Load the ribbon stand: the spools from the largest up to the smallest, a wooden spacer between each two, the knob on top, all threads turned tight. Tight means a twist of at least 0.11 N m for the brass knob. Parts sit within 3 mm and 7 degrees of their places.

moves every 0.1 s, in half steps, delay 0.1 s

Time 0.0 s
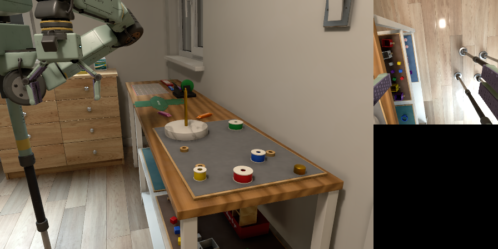C518 R431537405502600494401501483120e449495495

hold
B500498501
B502495503
B504489506
B506483509
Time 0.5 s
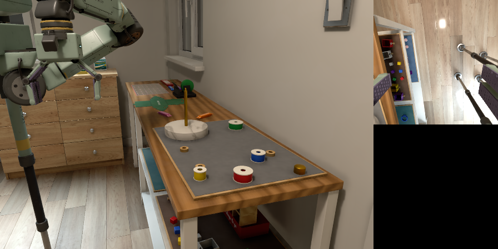C518 R431537405502600494402501483120e449495495

B507477512
B509472515
B511468518
B512464520
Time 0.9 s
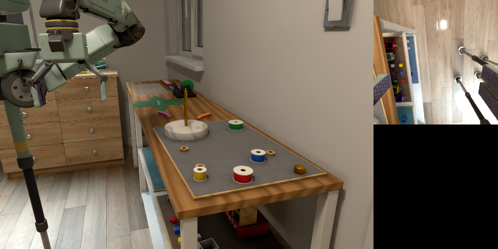C518 R437537399502600494402501479120e451495491

B513461521
B514458522
B515457523
B515455525
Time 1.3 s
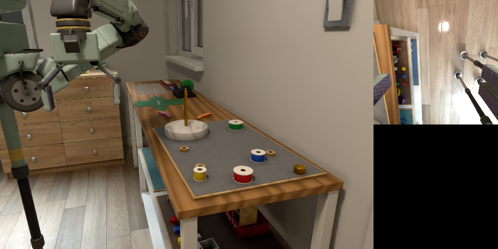C518 R447537391502600494404501473120e455495483

B515455525
B515456524
B515457523
B514459522
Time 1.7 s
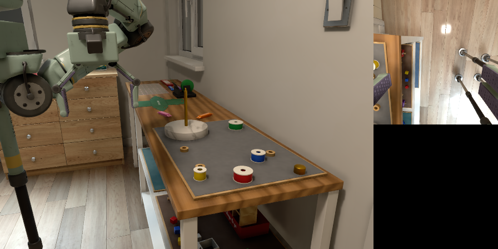C518 R458537382503600494406501466120e460495475

B513463520
B511466519
B510470517
B508475514
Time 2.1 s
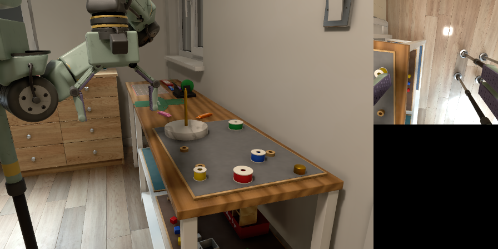C518 R469537375503600494408501461120e465495467

B507480511
B505485508
B503492504
hold
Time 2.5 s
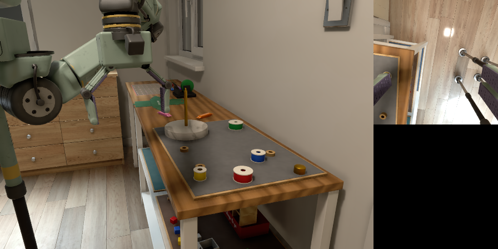C518 R474537372503600495409501458120e468495464

hold
hold
hold
hold
R508500502498498500500
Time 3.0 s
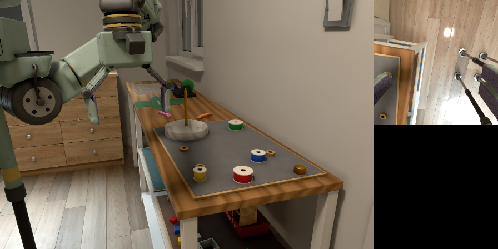C518 R474537372503600494409501458120e468495463

R532498504496488499500
R571498510490472500500
R619498527484452499500
R664504558478436496500
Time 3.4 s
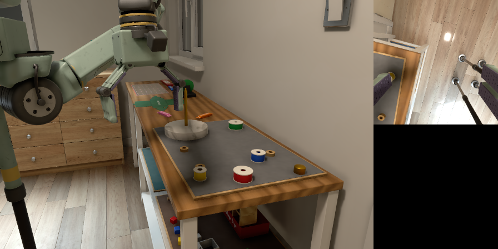C518 R484537373504599490415498447120e467496465

R702514602477422492500
R726530661480408488500
R722548724486400487500
R700568787493396484500
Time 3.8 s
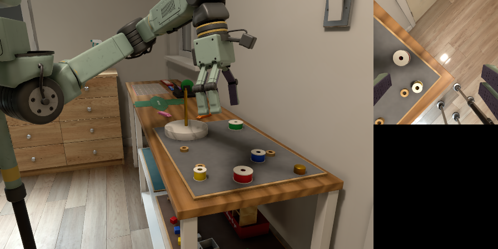C518 R525541398517597482458491410120e461503475

R649582826501400484500
R596590848509404485500
R542592844512412488500
R497582805516426493500
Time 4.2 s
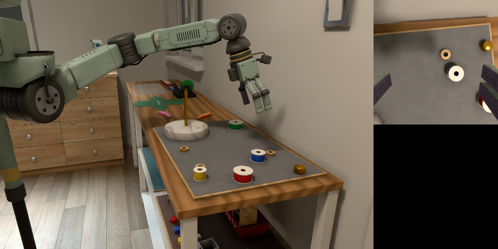C518 R552557463532595500524492403120e449512487

R470566745515442495500
R463548680515458497500
R473528601511476498500
R489510537
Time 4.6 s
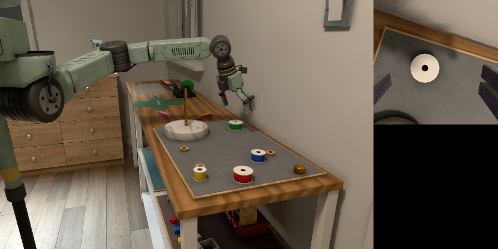C518 R547570508530593520557499418120e439518493

hold
hold
R504520503500500500460
R505540505500500500460
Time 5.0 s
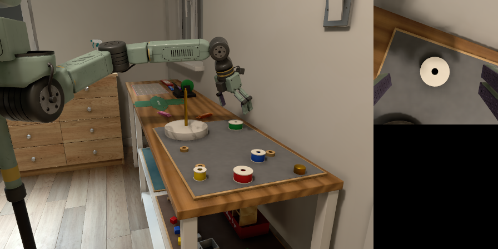C518 R546571510530593522559500419120e438518494

R505554505500500500460
R504552503500500500460
R500540500500500500465
R500526500
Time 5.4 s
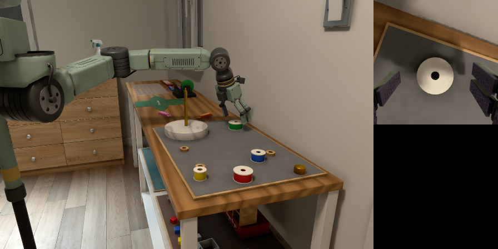C518 R547581511530593521559500419096e438523494

R500510502
hold
hold
R500500500500500500480
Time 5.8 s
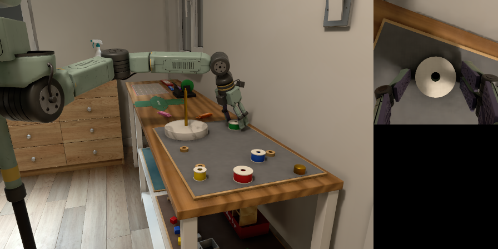C518 R547583511530593522559500419074e438525495

hold
hold
hold
hold
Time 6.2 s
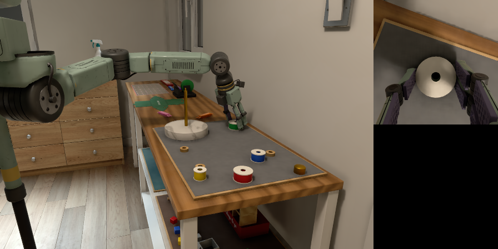C518 R547583511530593522559500419056e438525495

hold
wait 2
R500480498
R498458498
R494428499
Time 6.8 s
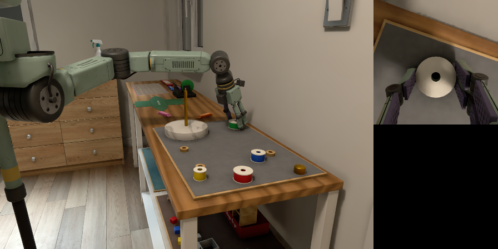C518 R547581511530593522559500419056e438524495

R488410500
R480400496500498500500
R471398492
R457404490500496500500e464458499
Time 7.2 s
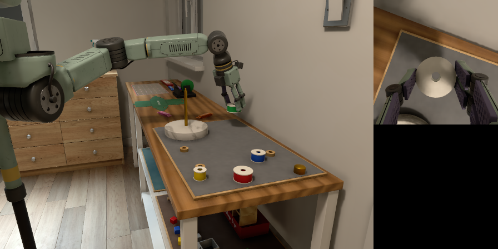C518 R544563511530593522559500419056e436516494

R445412488
R432424483500496500500
R424432481500494500500
R414444480500494502500
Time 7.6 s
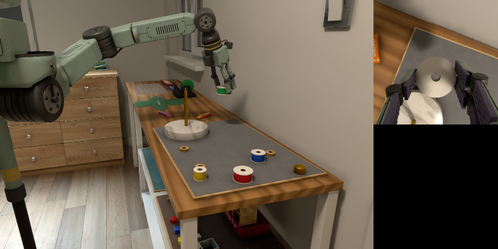C518 R532546508530593523561500421056e427507494

R408454478498494502500e427498510
R403462475498494502500e422510512
R403470477500494500500e420504505
R406480478500494502500
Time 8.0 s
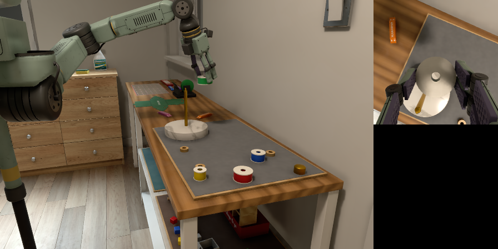C518 R513536503529593524564500423056e411504495

R414494480498494502500
R439510486498494502500
R469522492
R491520496
